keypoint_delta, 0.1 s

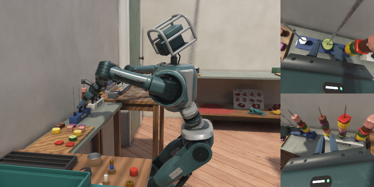R -255 314 1769, -84 50 -21, -24 1 97, 16. L -374 393 1517, -68 73 12, 16 -1 99, 45. Base. Camera 1264, 0 21 98, 100 0 0

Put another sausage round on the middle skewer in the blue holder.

R500500500 L533496490498500498499500498 B500500500
